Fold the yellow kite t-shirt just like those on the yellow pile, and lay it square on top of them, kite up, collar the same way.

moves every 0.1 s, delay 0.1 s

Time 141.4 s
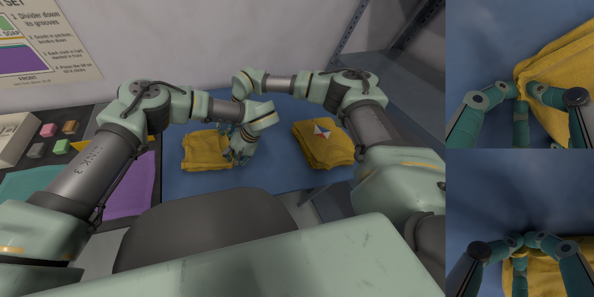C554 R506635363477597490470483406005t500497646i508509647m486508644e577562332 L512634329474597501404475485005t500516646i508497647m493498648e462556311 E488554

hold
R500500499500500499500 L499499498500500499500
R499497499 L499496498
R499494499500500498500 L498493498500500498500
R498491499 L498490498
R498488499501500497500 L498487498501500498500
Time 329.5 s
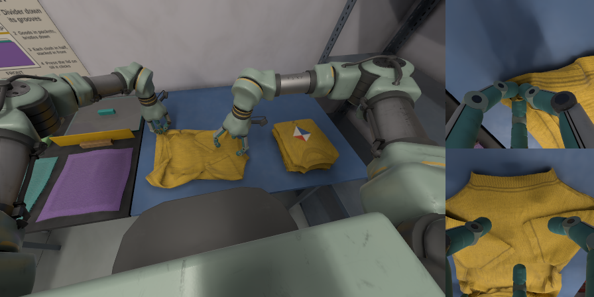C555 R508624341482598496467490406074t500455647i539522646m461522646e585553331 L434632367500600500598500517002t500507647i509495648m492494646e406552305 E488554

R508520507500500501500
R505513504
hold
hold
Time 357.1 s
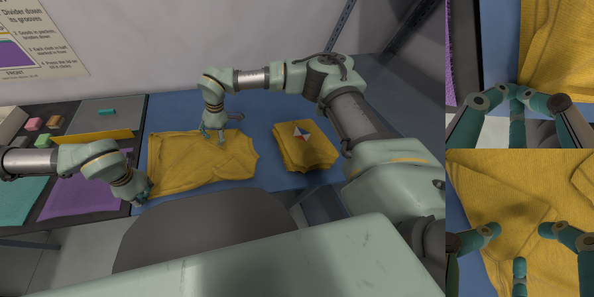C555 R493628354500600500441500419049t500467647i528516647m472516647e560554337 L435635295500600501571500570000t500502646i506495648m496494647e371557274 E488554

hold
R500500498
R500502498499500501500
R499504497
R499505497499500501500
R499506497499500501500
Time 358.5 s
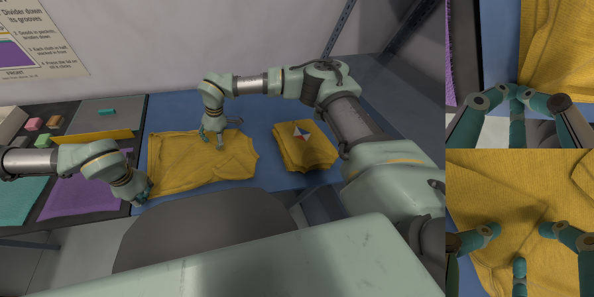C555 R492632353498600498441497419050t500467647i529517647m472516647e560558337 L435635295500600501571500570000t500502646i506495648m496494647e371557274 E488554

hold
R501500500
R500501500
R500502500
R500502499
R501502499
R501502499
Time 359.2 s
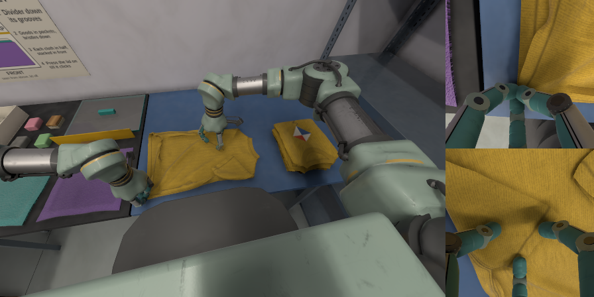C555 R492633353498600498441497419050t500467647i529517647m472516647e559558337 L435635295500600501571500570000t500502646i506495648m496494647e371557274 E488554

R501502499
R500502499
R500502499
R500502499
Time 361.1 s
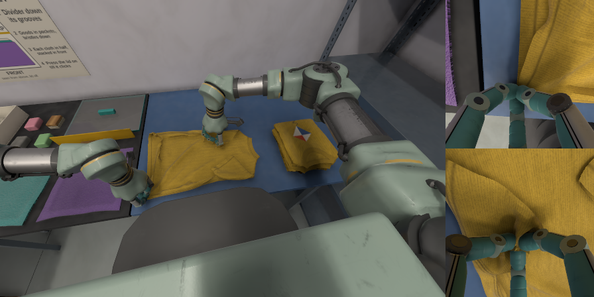C555 R493634354498600498441497419003t500488640i508502638m493502638e560559337 L435634295500600501571500570000t500502646i506495648m496493647e371557274 E488554

R503499501t500501501i497501501m503501501
R503499502t500503500i497500501m503500501
Rt500501500i499502502m500502502
R502499501t500496502i504504503m495504503
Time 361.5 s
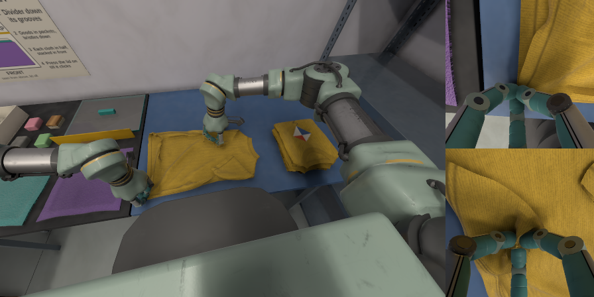C555 R493634354498600498441497419004t500488643i509503642m492503642e560559337 L435634295500600501571500570000t500502646i506495648m496493647e371557274 E488554

R502499501t500493504i507505504m492506504
R503499502t500494503i505503503m495503503
Rt500501500i499499500m501499500
R503499501t500506498i493496497m508495497
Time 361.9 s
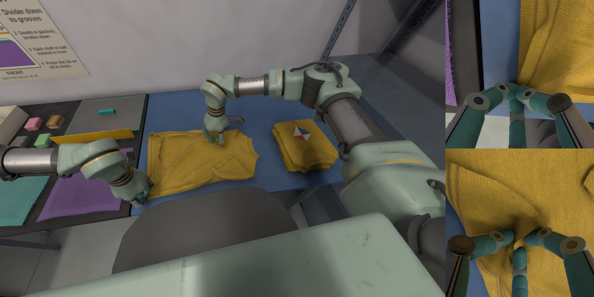C555 R493634355498600498441497419015t500483646i512507645m487508645e561559337 L435634295500600501571500570000t500502646i506495648m496493647e371557274 E488554

Ri493496496
R502499500i496497498
Rt500501500i499499500m501500500
Rt500499501i500501501m499501501
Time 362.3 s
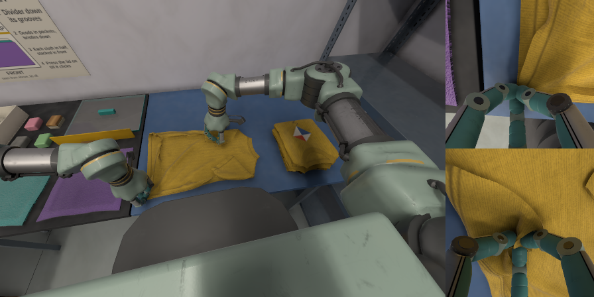C555 R494634356498600498441497419005t500487645i508505643m492504644e561559337 L435634295500600501571500570000t500502646i506495648m496493647e371557274 E488554

Rt500498501i501501501
Ri501501501m499501501
Ri501501501m499501501
Ri501501501m498501501
Ri501501501
Rt500499501
Ri501501501
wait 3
Rt500506498i494496497m507496497
R502499499t500514493i483490489m517490490
Rt500522487i474484479m526485480
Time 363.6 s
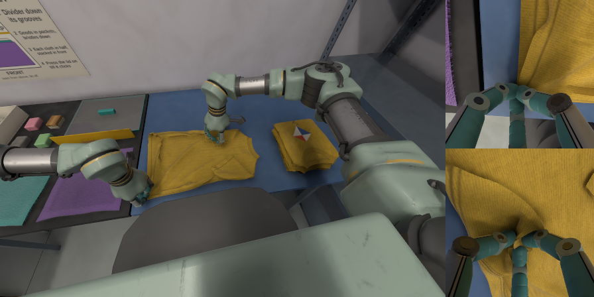C555 R494634356498600498441497419005t500488645i508505645m492504645e561559337 L435634295500600501571500570000t500502646i506495648m496493647e371557274 E488554

Rt500522486i472484477m527485478
R501498500
Rm527485478
hold
hold
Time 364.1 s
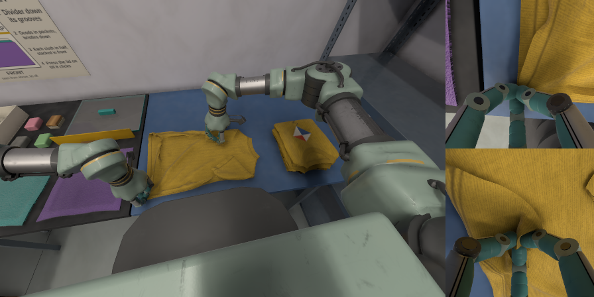C555 R494634356498600498441497419002t500489645i508504645m493503644e561559337 L435634295500600501571500570000t500502646i506495648m496493647e371557274 E488554

Rm527485477
hold
R501499500
hold
R502498500
hold
hold
R501499499
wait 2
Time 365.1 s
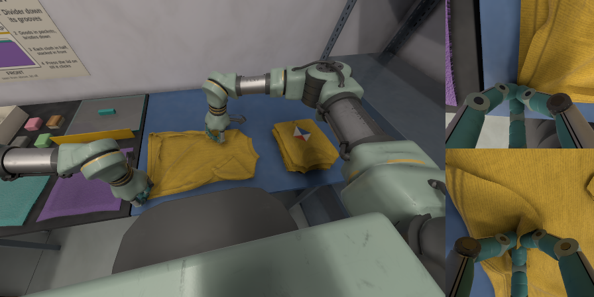C555 R495634356498600498441497419002t500489645i508504645m493503644e561559337 L435634295500600501571500570000t500502646i506495648m496493647e371557274 E488554

R500496500500499500500
R500492501500497500500
R500489502500496500500
R500487502500495500500
R500486503500494500500
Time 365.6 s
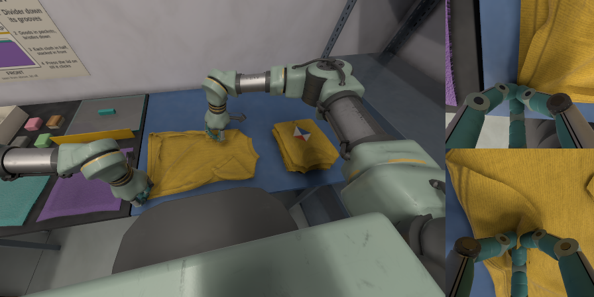C555 R495632357498600498444497417002t500489645i508504645m493503644e561558337 L435634295500600501571500570000t500502646i506495648m496493647e371557274 E488554

R499485504500494500500
R499484506501493500500
R499484508501493500500
R500486510501492500500
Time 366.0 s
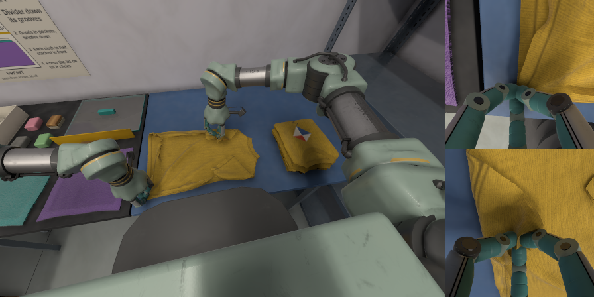C555 R494627359498600498450497414002t500489645i508504645m493503644e560554337 L435634295500600501571500570000t500502646i506495648m496493647e371557274 E488554

R500487512501492500500
R500489513501492500500
R500490515501493499500
R500492515501493499500
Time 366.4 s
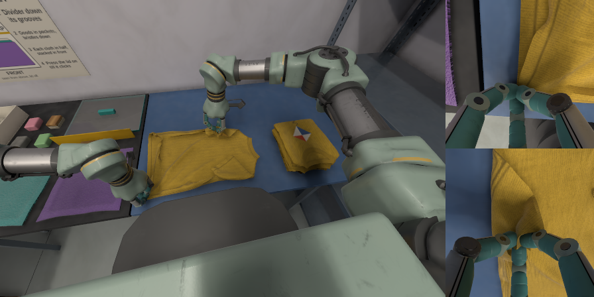C555 R494624362499600498456498410002t500489645i508504645m493503644e559551338 L435634295500600501571500570000t500502646i506495648m496493647e371557274 E488554

R500492515501493500500
R500493515501493500500
R500494514501494500500
R500495513501495500500
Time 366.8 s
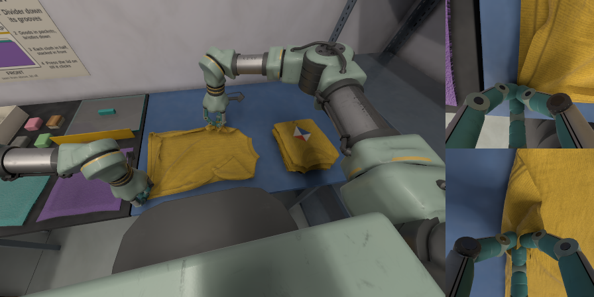C555 R494622367499600499463499407002t500489645i508504645m493503644e557549338 L435634295500600501571500570000t500502646i506495648m496493647e371557274 E488554

R500496510500496500500
R500497507500497500500
hold
hold
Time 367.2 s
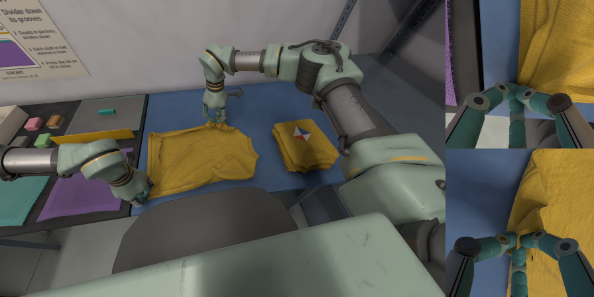C555 R493621371500600499468499405002t500489645i507504645m493503644e554549338 L435634295500600501571500570000t500502646i506495648m496493647e371557274 E488554

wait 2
R501499502501499500500
R501499505501498500500
R500500509502496500500
R500500511502495500500
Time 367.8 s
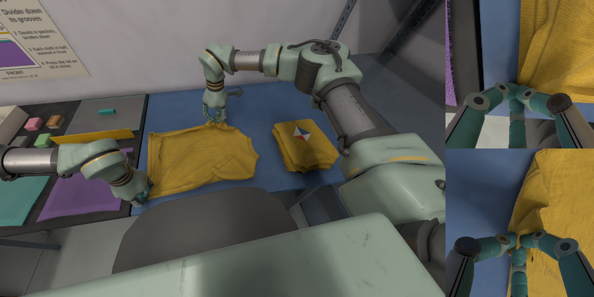C555 R493621372500600500469500405002t500489645i507504645m493503644e554549338 L435634295500600501571500570000t500502646i506495648m496493647e371557274 E488554

R500501513502495500500
R500502514502494500500
R500503515502494500500
R500503515503494500500
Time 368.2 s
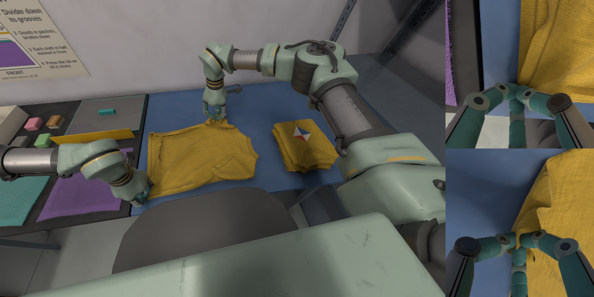C555 R493622377500600502475502403002t500489645i507504645m493503644e551549338 L435634295500600501571500570000t500502646i506495648m496493647e371557274 E488554

R500504515503494500500
R500505515503493500500
R500507515503493500500
R500508515503493500500
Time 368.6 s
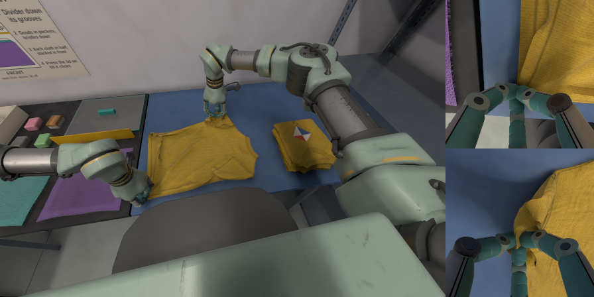C555 R493623382500600504482504402002t500489645i507504645m493503644e548550338 L435634295500600501571500570000t500502646i506495648m496493647e371557274 E488554

R501509514503493500500
R501510513503493500500
R501511511503493500500
R501511510502494500500
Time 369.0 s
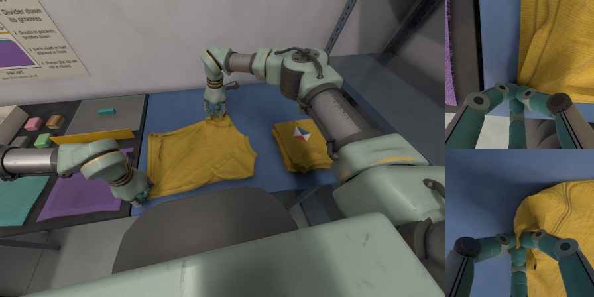C555 R492626386499600507489507401002t500489645i507504645m493503644e545553337 L435634295500600501571500570000t500502646i506495648m496493647e371557274 E488554

R501510509502494500500
R501510508502495500500
R501509507502495500500
R501507506502496500500
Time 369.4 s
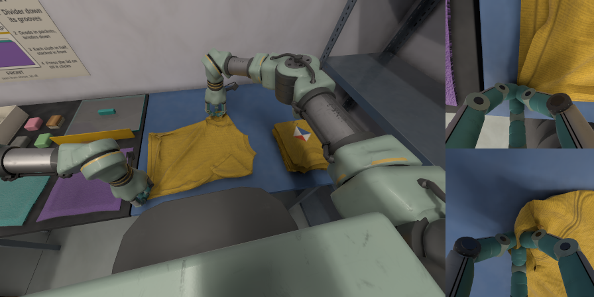C555 R492630390499600509496509400002t500489645i507504645m493503644e543556337 L435634295500600501571500570000t500502646i506495648m496493647e371557274 E488554

R501504504
hold
hold
hold
